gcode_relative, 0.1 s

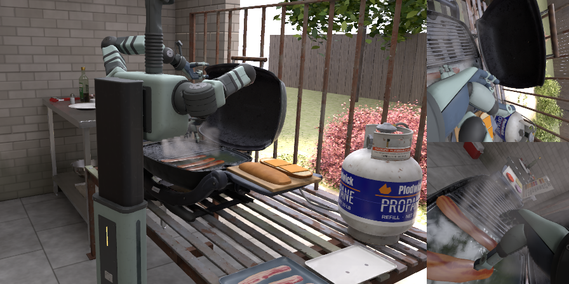R 426 156 333, -1 0 -100, 28 96 0, 81, tips 13 -17 100, 18 95 101, 4 96 102, -11 96 99. L 470 111 657, 68 -73 1, -47 -43 77, 39, tips 12 -4 104, 13 -74 105, 6 -37 62, -8 -34 55. Base. Camera -911 -1127 772, 74 63 -24, 66 -76 2

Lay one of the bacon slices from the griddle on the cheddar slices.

T1 G91 G1 X-1.8 Y3.7 Z0.2 A-0.3 B-0.2 C0.0 S80.6
T2 G91 G1 X-2.4 Y5.0 Z0.4 A-0.2 B-0.1 C0.0 S39.2
M100 (base) -2.6 3.6 0.5
